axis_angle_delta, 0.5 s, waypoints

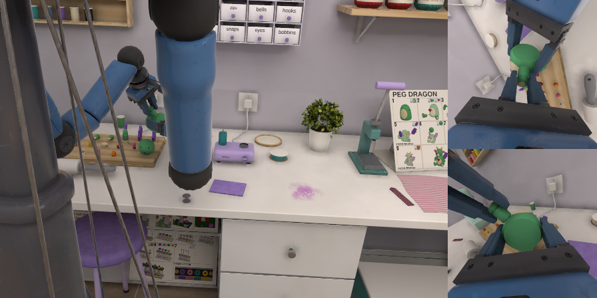R 605 72 153, 54 83 -11, 82 -55 -13, 72. L 585 96 207, 53 1 -85, -79 38 -48, 24. Base. Camera -530 -437 626, 88 21 -42, 25 -97 4

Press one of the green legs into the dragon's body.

right position: -0.2 0.5 0.7; rotation: 0.18 -0.76 0.63 1.3; gripper: 6.2
left position: -0.2 0.4 0.6; rotation: -0.01 -0.65 0.76 1.0; gripper: 3.7
base: 0.0 0.1 0.0
